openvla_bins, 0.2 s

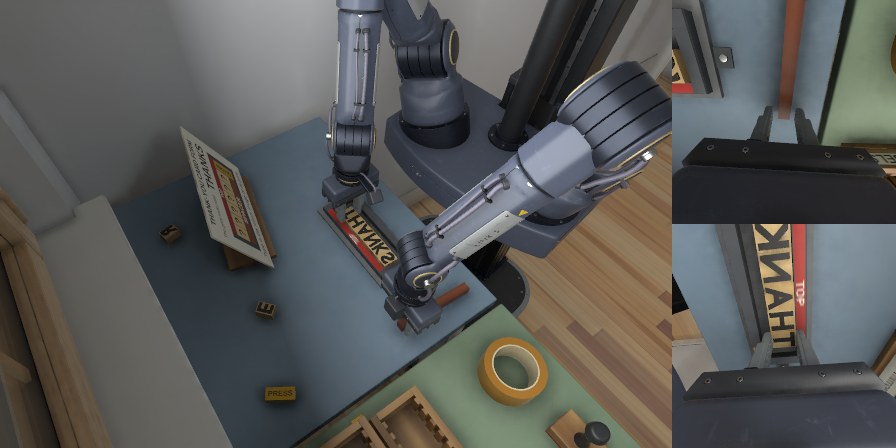R 29 -26 1023, -1 59 81, -83 45 -34, 33. L 128 184 883, -1 59 81, 52 69 -50, 31. Base. Camera 849, 1 -59 -81

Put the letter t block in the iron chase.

128 128 128 128 128 128 111 128 128 128 128 128 128 0 128 128 128
